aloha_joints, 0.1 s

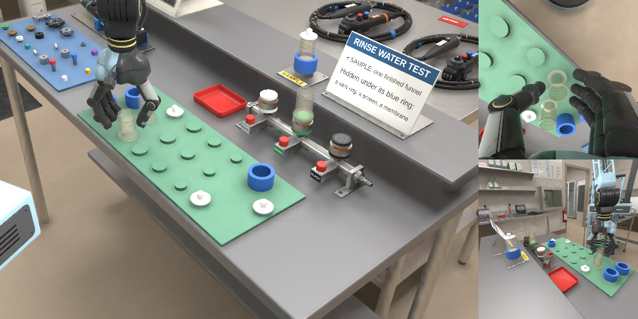R joints 10 43 21 113 -25 29 -76, 656 79 915, -1 4 -100, -23 97 4, 47, tips 0 -36 175, 30 35 178, 0 34 177, -30 35 178. Torso joints 597. Camera -231 -595 1626, 73 32 -60, 42 -91 4
[0.175, 0.749, 0.363, 1.968, -0.437, 0.508, -1.319, 0.31, 0.000, -0.036, 0.175, 0.030, 0.035, 0.178, 0.000, 0.034, 0.177, -0.030, 0.035, 0.178, 0.597]

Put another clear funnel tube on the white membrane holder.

[0.165, 0.767, 0.348, 1.967, -0.448, 0.484, -1.310, 0.31, 0.000, -0.037, 0.176, 0.030, 0.035, 0.178, 0.000, 0.035, 0.178, -0.030, 0.035, 0.178, 0.597]
